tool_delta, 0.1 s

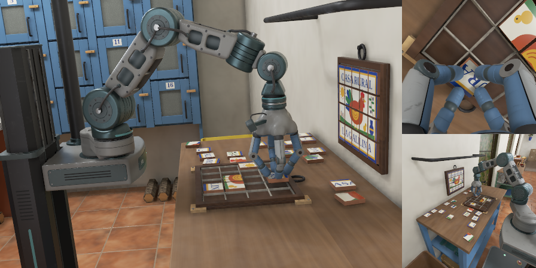R 166 351 1064, 0 100 0, -2 0 100, 30, tips 0 -24 157, 25 0 157, 0 25 158, -24 0 157. Base. Camera 1224, -2 22 97, 100 8 0

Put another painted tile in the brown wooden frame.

R500500503500500500485t500512494i481500491m500481491r517500492 B500500500
